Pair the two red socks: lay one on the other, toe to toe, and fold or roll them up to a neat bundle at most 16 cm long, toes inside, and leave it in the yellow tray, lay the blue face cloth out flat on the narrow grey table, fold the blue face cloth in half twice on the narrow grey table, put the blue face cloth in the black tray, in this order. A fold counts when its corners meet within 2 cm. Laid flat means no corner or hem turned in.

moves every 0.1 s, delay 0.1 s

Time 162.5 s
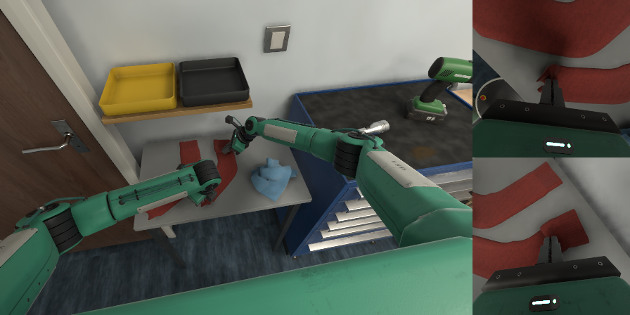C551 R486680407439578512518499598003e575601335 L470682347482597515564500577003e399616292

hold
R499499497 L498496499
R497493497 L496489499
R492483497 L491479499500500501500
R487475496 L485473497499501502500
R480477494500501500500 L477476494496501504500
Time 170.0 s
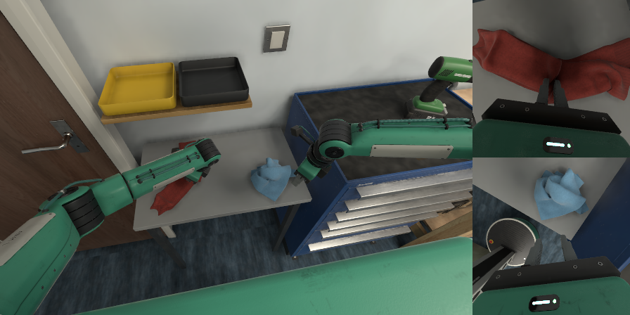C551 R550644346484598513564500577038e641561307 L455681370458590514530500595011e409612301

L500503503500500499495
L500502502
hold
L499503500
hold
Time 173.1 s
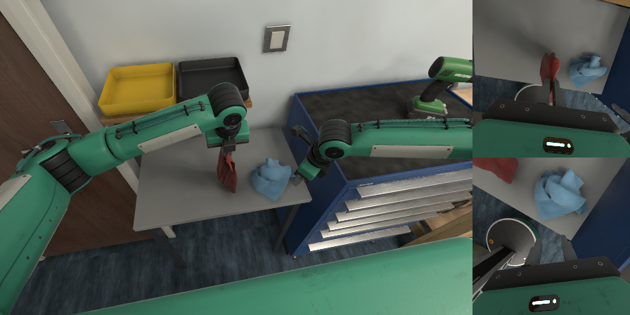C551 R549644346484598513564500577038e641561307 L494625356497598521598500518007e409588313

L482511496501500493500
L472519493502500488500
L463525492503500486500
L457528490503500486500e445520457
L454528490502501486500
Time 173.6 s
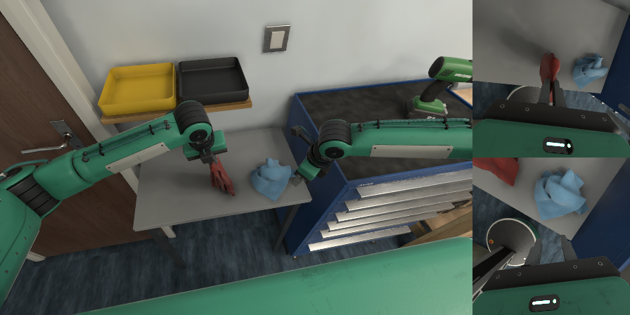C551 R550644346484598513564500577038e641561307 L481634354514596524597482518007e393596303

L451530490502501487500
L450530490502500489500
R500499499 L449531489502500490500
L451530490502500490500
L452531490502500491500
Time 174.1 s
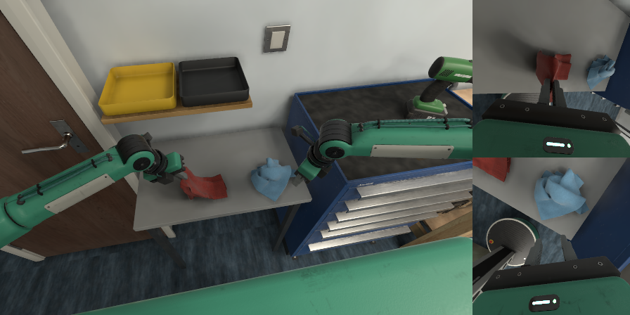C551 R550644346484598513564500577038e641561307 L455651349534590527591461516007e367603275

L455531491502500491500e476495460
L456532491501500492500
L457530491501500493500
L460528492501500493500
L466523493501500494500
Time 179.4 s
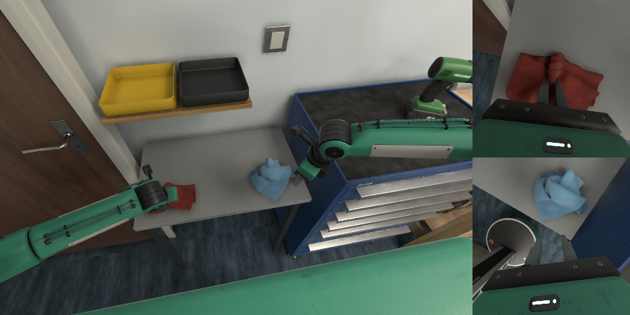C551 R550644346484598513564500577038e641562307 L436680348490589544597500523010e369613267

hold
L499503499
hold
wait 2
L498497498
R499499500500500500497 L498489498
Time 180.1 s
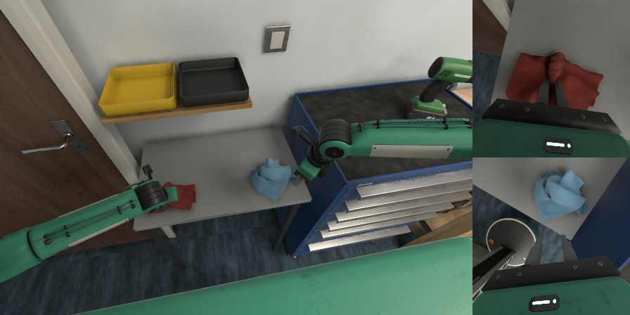C551 R550644346484598513564500577038e641562307 L436680348490589545597500523010e369613267

R499499500500501500500 L499475499
R499499499500503500500 L500462499
R498500499499507500500 L500449498501501500500e490481507
R497500500499511500500 L501441497502502500500e489478508
R496500501499515500500 L501435497502502501500e490476510
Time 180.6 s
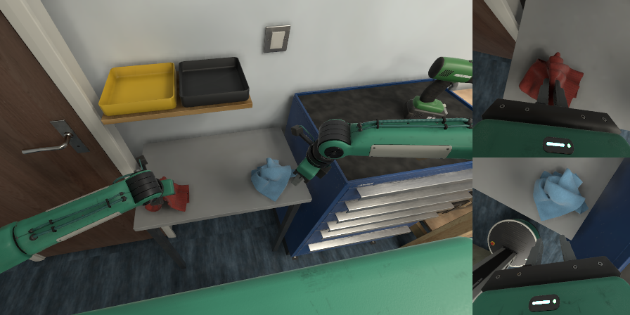C551 R549644346485598513568500573035e641562308 L436665347490589545597500523010e365607268

R495501502498517500500 L501432497502502501500e492476511
R495501502498518500500 L500429497503502501500e492474511
R495501502498518500500 L499429496504503502500e492473511
R495501501498517501500 L497428496507502503500e493473511
R496502501498516501500 L494426496510501505500e494472511
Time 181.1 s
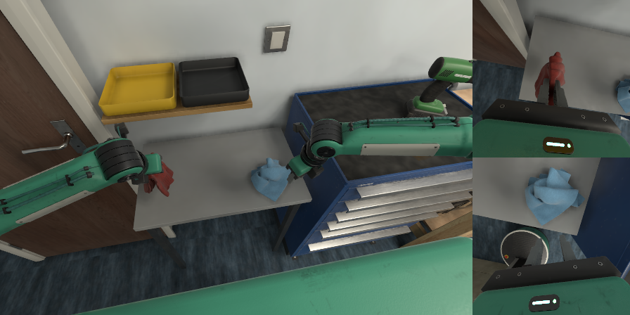C551 R547645347489598514587503549035e637563311 L436629346490586550598500518010e360594272

R496503501499515500500 L492425496511501506500e494470510
R496503501499515500500 L491424496512501506500e496468510
R496503501498515500500 L491426497512501506500e497468510
R496503502498515500500 L490428499512500507500e497468510
R495504502498517500500 L486433507509500508500
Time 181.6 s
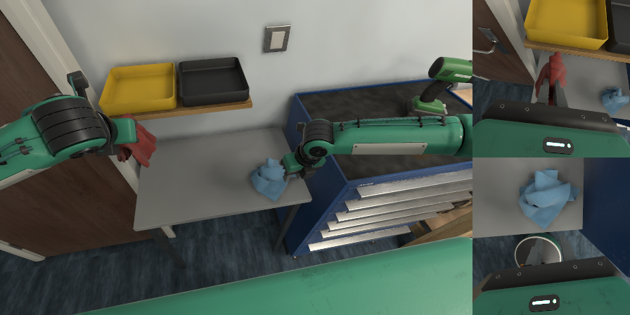C551 R545647349492599513597505522035e634565315 L432590344484573566598506517010e357578277

R495506502498519500500 L481441518505500509500
R494508502498521500500 L476453531500500509500
R494508503498523500500 L474465542496499510500
R494509503498522500500 L476479549492498509500e512481519
R495508502498519500500 L479490553490498508500e516483522
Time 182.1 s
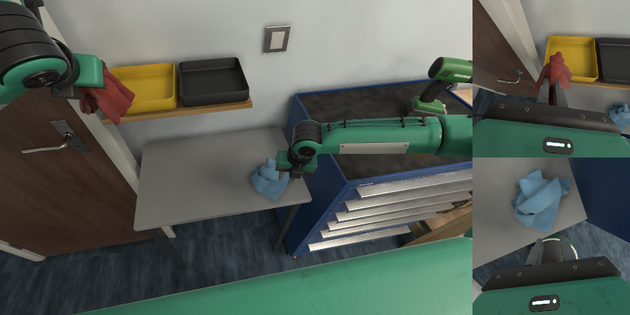C551 R542650350497599511599505485035e630569319 L422562357473566570596521518010e358563283

R496508501498518501500 L482500554489497507500e522488526
R496508501498517501500 L485506553489497507500e524491527
R495508502498517500500e491507507 L490514547489496507500e527493528
R496509501498517500500e490507507 L495520540490496506500
R496507502499516500500 L503525530491497506500
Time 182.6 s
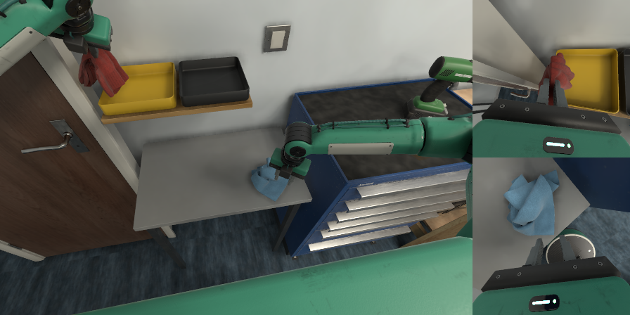C551 R540655352499600507588504453035e625573321 L413562384460575553592537517010e370555296

R496510500499516500500 L510531521492497506500
R496509501499515500500 L519531514494498505500
R496508502498513500500 L525529509496498504500
R496508501498512501500 L528527506498499503500
R497507500499511500500 L528525504498499503500
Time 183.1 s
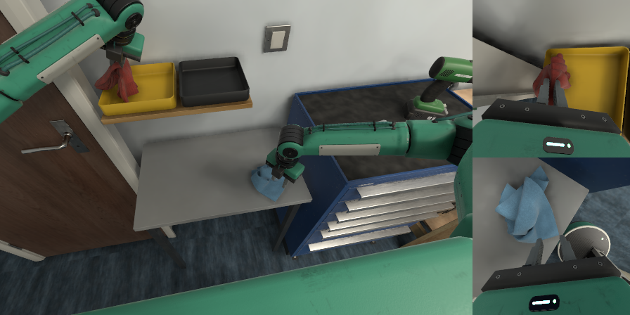C551 R537660353500600504571502430035e622577323 L420577396451577540587547516010e384558307

R498506500499510500500 L526523503
R497505500499509500500 L523519502500500501510
R497505500500509500500 L520516502e515505507
R497505500500508500500 L517509502500500500523
R498506500499508500500 L512500500501500499500
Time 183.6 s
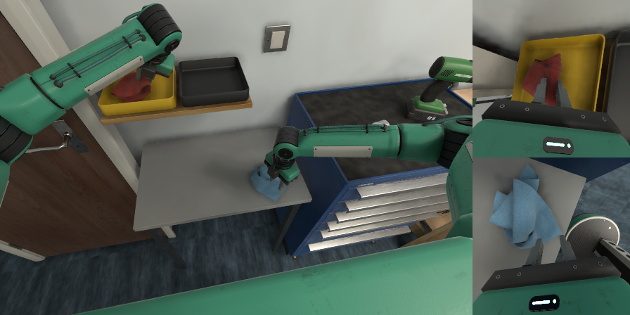C551 R536664353501600501557501418035e619580324 L433589398448577539585550516020e394563313

R498507500499507500500 L510493497502501497500
R498507500500505500500 L509484493504502494500
R498506499500503500500 L510477489507503492500
R499507499e497501502 L509473479511503489500
R500507499 L507472469514504487500
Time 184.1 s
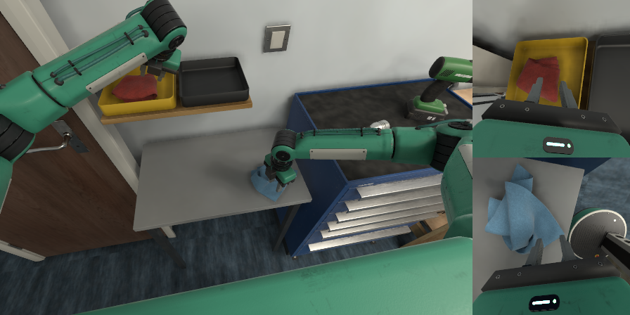C551 R535668354500600500547500412035e618583324 L439584396455578544589542516036e394563313

R499507499 L504474459518504485500
R499507498 L502478454519504485500
R499506499 L500484461515503489500
R500504499 L500489474510502493500e479506483
L501495488505501496500
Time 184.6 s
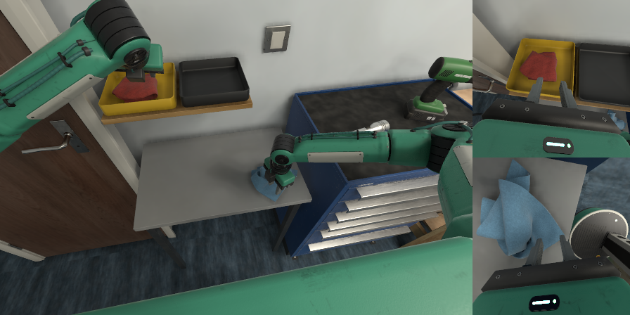C551 R535672354501600500547500412035e617584325 L442572378477569569597514518036e377569301

L501498496
hold
hold
R498503497
R497508495
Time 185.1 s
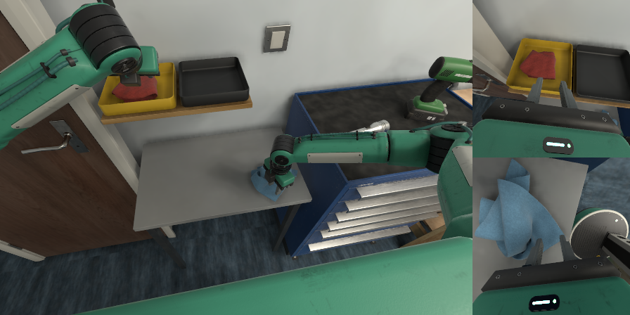C551 R535673354500600500547500412035e617584324 L442570375480567572598510518036e374569299

R497513495
R499515497
R499514498
R499510498
hold
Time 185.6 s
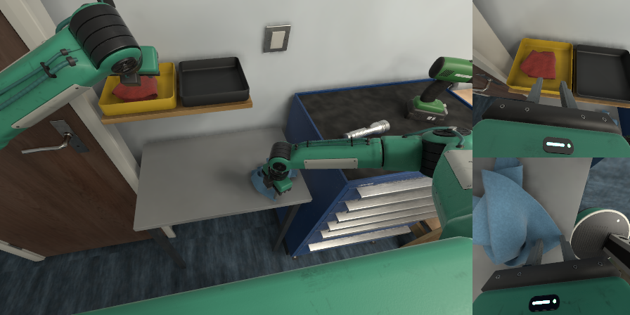C551 R534680353501600500547500412035e615588324 L442570375480567572598510518036e374569299

hold
hold
hold
R501500499
hold
hold
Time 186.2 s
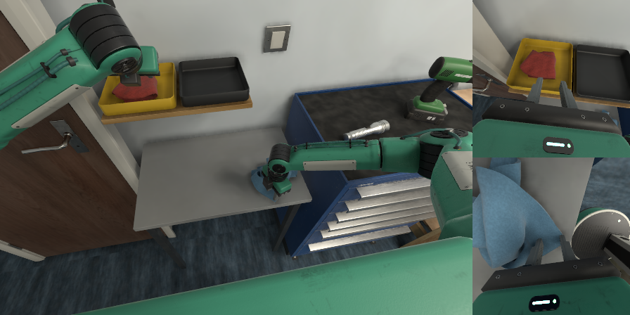C551 R535681353500600500547500412035e615589324 L442570375480567572598510518036e374569299

hold
hold
R500501499
R500502499
R500502499
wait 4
R500502500500500500491
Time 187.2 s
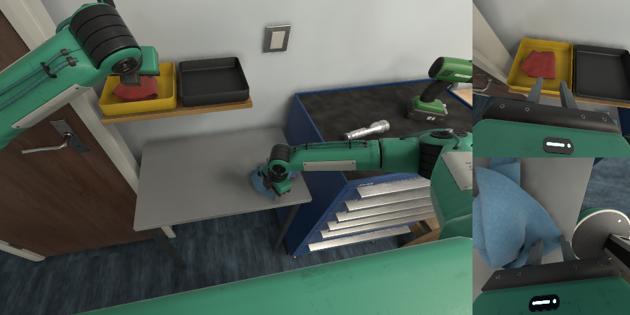C551 R534681353500600500547500412035e615589324 L442571375480567572598510518036e374569299

R499502502
R499502502500500500490
R498502503
R498502503500500500493
R498502504
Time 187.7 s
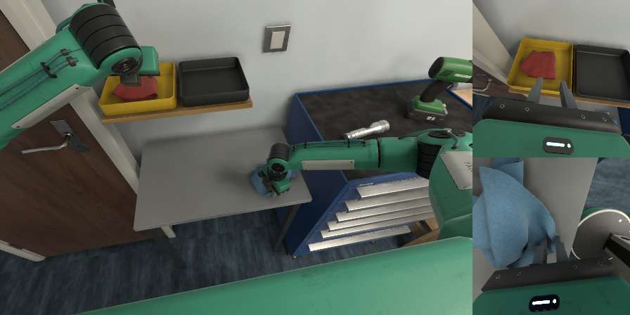C551 R534681355500600500547500412010e614589325 L442570375480567572598510518036e374569299

R498502503500500500495
R498502503500500500495
R498501502
hold
hold
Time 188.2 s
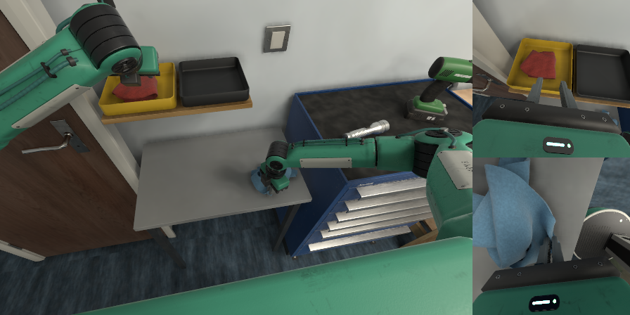C551 R533681356500600500547500412005e613589325 L442571375480567572598510518036e374569299

R500502500
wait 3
R499498499 L500499495499502499500
R499493499 L502499489498505498500
R499485499501500501500 L503500481496509496500
R498476499502498501500 L504500473494513495500
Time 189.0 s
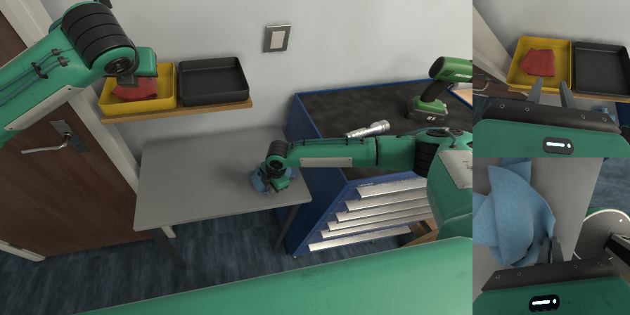C551 R533680356500600500547500412005e613589325 L443571372485569571599509513036e373569298

R497470499503493501500 L504501469493516495500
R497468499503487501500 L504504468493519495500
R496467498504477501500e506480503 L504507472494521497500
R495467499505469500500e505478504 L503510476495522499500
R496467499506463500500e505478503 L502511478496523500500
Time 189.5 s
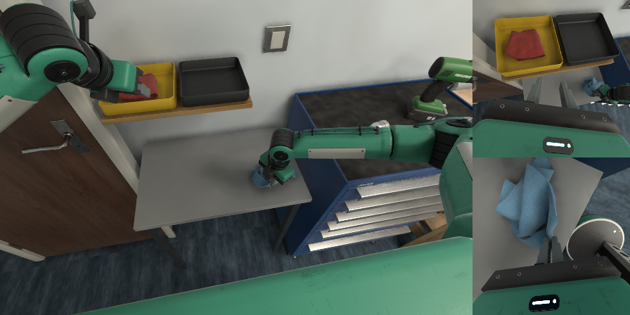C551 R531664356497600506569507427005e617582325 L445573357513577563598501479036e364573288

R496468498506459500500 L502512480497523501500
R496467498506458499490 L502512481498523501500
R496467498507458499500 L502513481498523501500
R495467499507457499500e505479500 L502514482498523500500
R495468498507457498500e505478500 L503514483499522500500
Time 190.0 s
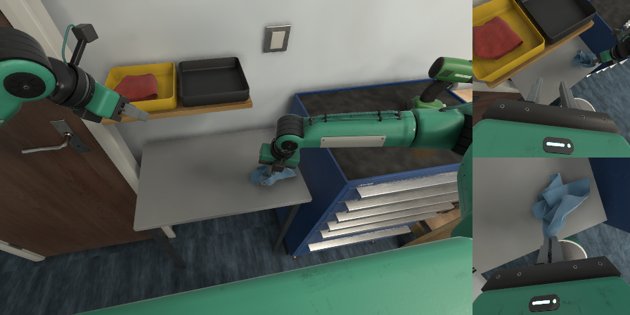C551 R529647355490598514599510495004e621571325 L446580347536580549580501440036e356576276

R495468498508457497500e504478500 L504516485500521499500
R495468498509459496500 L506518488500518497500
R495468498511459495500 L507522492501516495500
R495468499513459494500 L508523495503515494500
R495469499513459493500 L510525495504515493500
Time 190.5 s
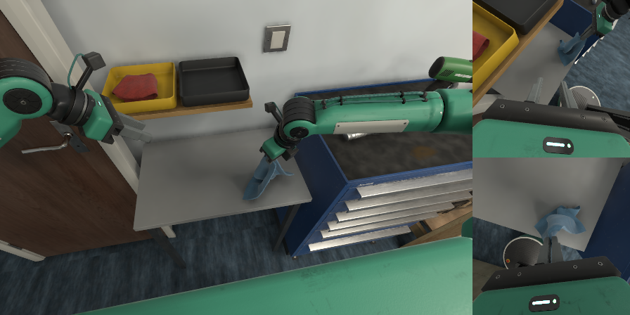C551 R526630355484596522574497567004e624560324 L449590342555577534555498417036e353582267

R495468498513459493500e502482498 L510525495503514493500
R495469498514460493500e505480496 L509525496503514493500
R495469498514459493500e505482495 L510525496503514492500
R495470498513459493500e505484494 L510526496503514492500
R495469498514459493500 L510524497504513492500
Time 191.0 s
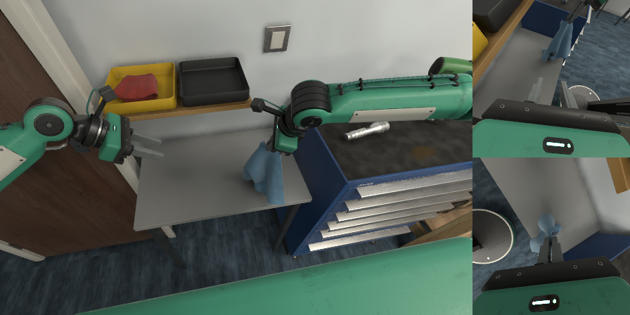C551 R524613354476592531507470595004e627550322 L454604340572566522531498405036e354592261

R495470498515461492500 L511522498504511492500
R495471498516461490500 L511520498503508490504
R495472498517462488500 L511516500503505489500
R495472498519463487500e500483497 L511513502503502487500
R494470498520464487500 L513512503503501486500
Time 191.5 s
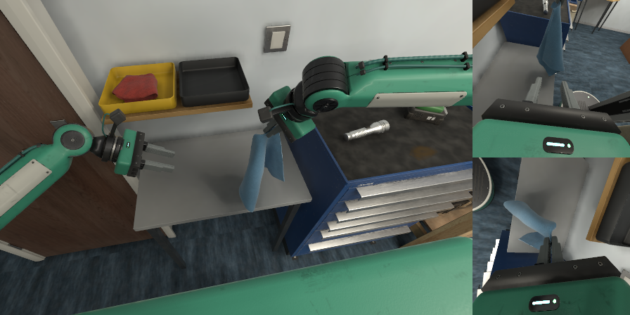C551 R521598354468587537440451563004e630543319 L459615340585550514516500401040e358603258

R494470497520464486500 L513511503502500485505
R495471498520464486500 L513510503502499485500
R495470499521464486500 L513511503502499485503
R495471498521465487500e504487492 L513510503503499486500
R495472497520465487500 L513510503503499486500
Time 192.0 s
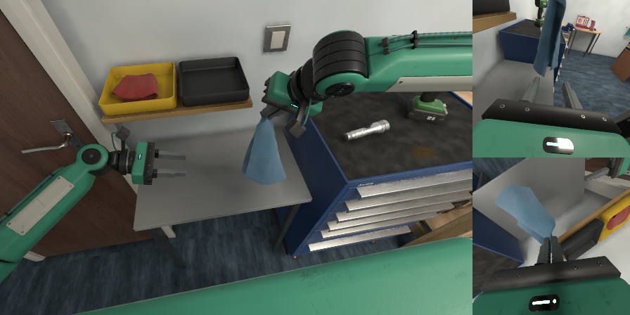C551 R518582353462580546408461493004e631535316 L466621342596525516516500401048e366617253

R496474498518468488500 L512509503502499487500
R496478499516473490500 L510508503502499488500
R497484499512480493500 L507506502501499492500
R498490498507487495500 L504503500501499495503
R499495498503494497500 L502500499e503502501
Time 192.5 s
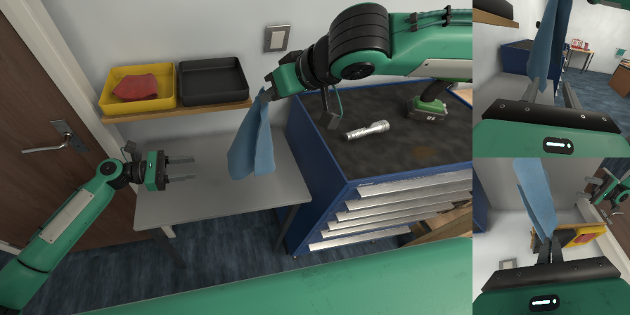C551 R516571352453574547420486442004e633531312 L471626344598505518518500402048e377629249

R499498499502498499500 L500500499500500499500
R499499499501499500500
hold
hold
hold
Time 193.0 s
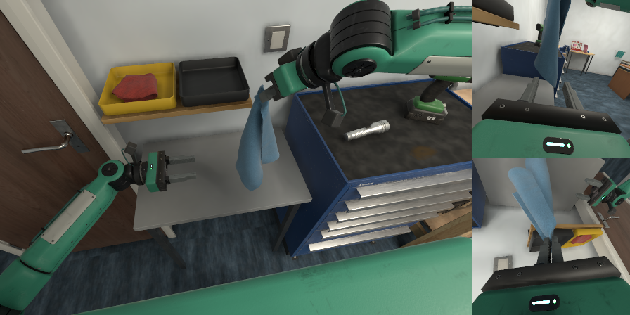C551 R516571352452574547422489439004e633531312 L471626344598503518518500402051e378630249

hold
L500499499
hold
hold
hold
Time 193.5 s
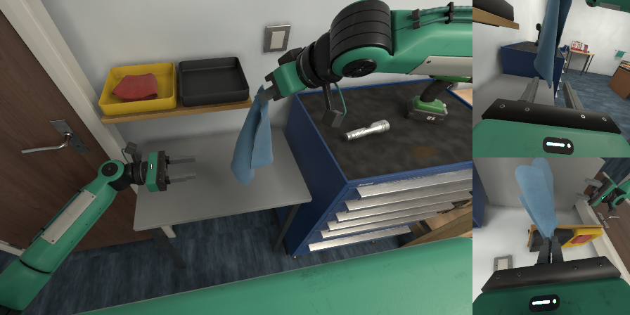C551 R516571352452574547422488439004e633531312 L471626344598503518518500402051e378630249

hold
hold
hold
hold
hold
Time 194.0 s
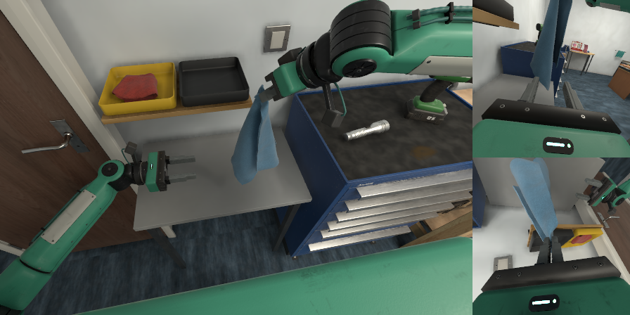C551 R516571352452574547422488439004e633531312 L471626344598503518518500402051e378630249

hold
hold
hold
hold
hold
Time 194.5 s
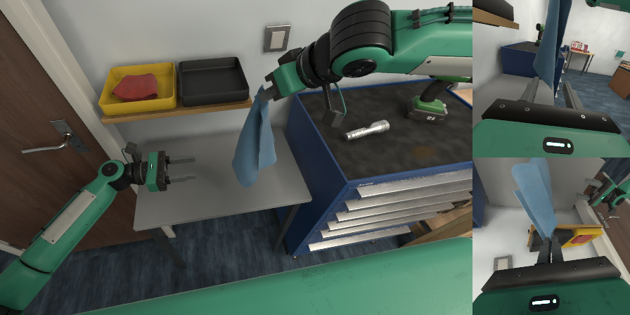C551 R516571352452574547422488439004e633531312 L471626344598503518518500402051e378630249

hold
hold
hold
hold
hold
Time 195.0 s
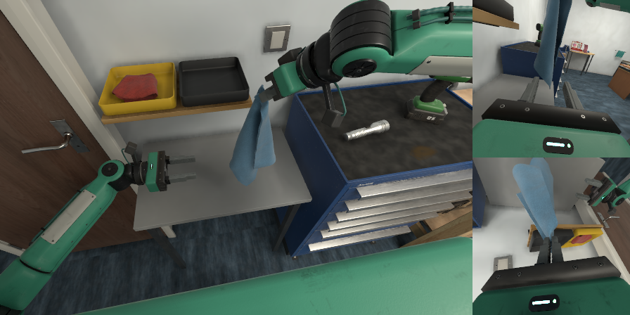C551 R516571352452574547422488439004e633531312 L471626344598503518518500402051e378630249

hold
hold
hold
hold
hold
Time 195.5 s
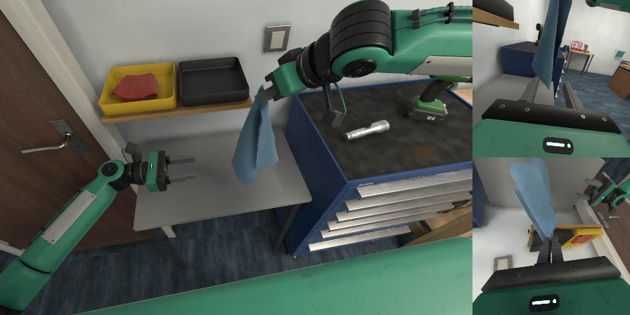C551 R516571352452574547422488439004e633531312 L471626344598503518518500402051e378630249

hold
hold
hold
hold
hold
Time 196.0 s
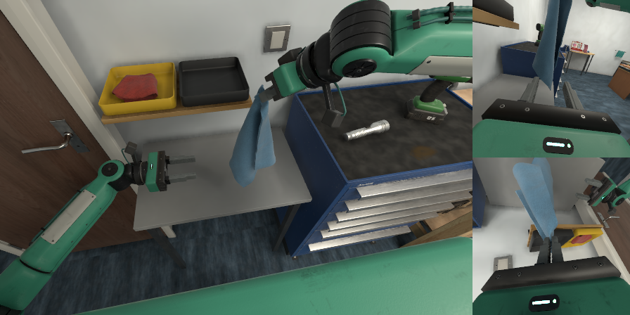C551 R516571352452574547422488439004e633531312 L471626344598503518518500402051e378630249

hold
hold
hold
hold
hold
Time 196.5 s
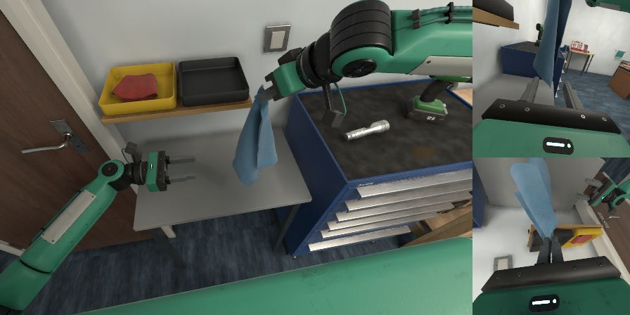C551 R516571352452574547422488439004e633531312 L471626344598503518518500402051e378630249

hold
hold
hold
hold
hold
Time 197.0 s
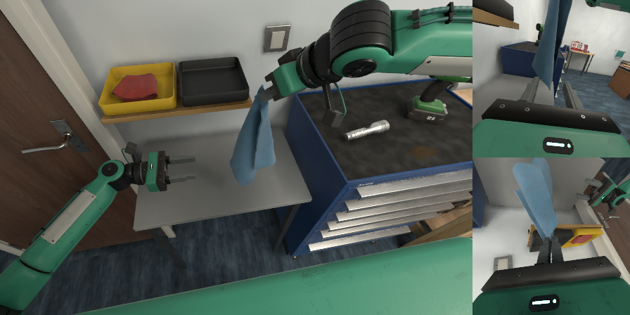C551 R516571352452574547422488439004e633531312 L471626344598503518518500402051e378630249

hold
hold
hold
hold
hold
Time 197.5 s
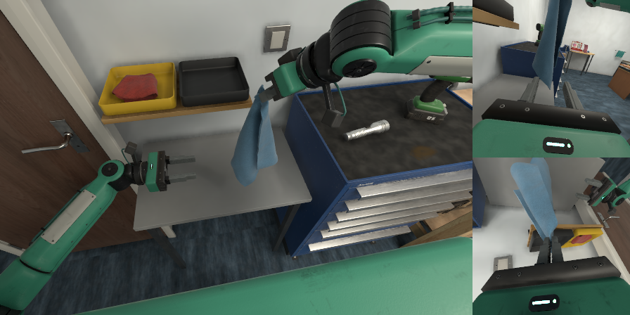C551 R516571352452574547422488439004e633531312 L471626344598503518518500402051e378630249

hold
hold
hold
hold
hold
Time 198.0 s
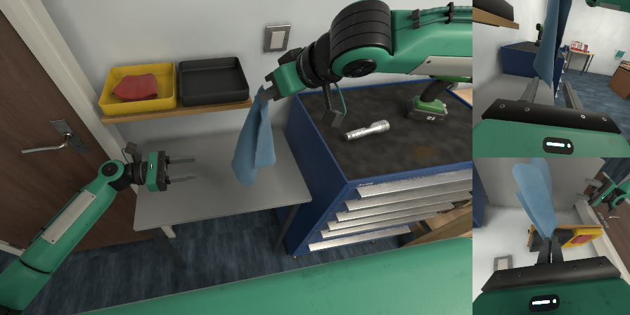C551 R516571352452574547422488439004e633531312 L471626344598503518518500402051e378630249

hold
hold
hold
hold
hold
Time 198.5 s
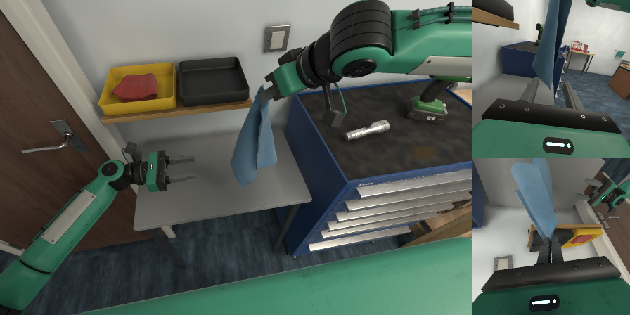C551 R516571352452574547422488439004e633531312 L471626344598503518518500402051e378630249

hold
hold
hold
hold
hold
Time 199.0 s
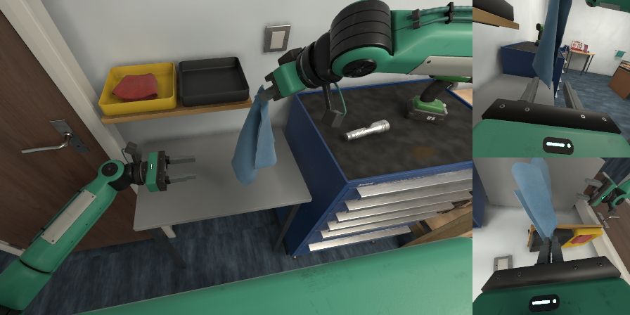C551 R516571352452574547422488439004e633531312 L471626344598503518518500402051e378630249

hold
hold
hold
hold
hold
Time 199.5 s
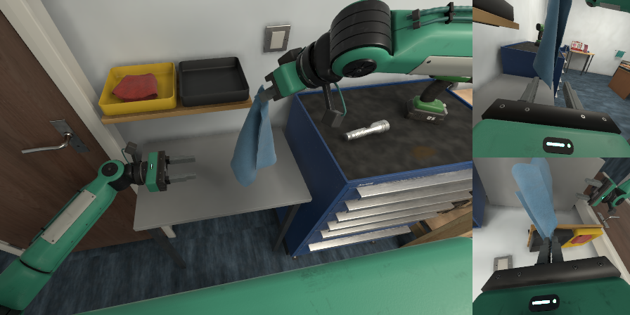C551 R516571352452574547422488439004e633531312 L471626344598503518518500402051e378630249

hold
hold
hold
hold
hold
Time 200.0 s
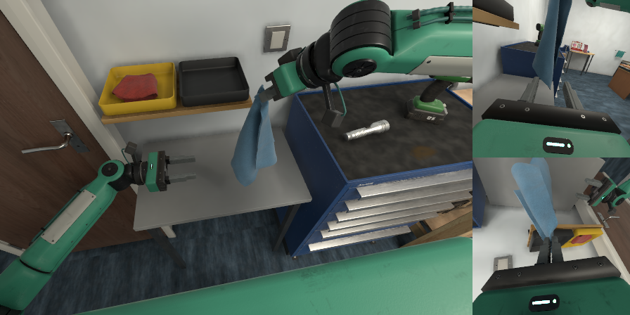C551 R516571352452574547422488439004e633531312 L471626344598503518518500402051e378630249

hold
hold
L510501496501497498500
L522504493501494496497
L536507489502491494500
L544509487503489493500e529524480
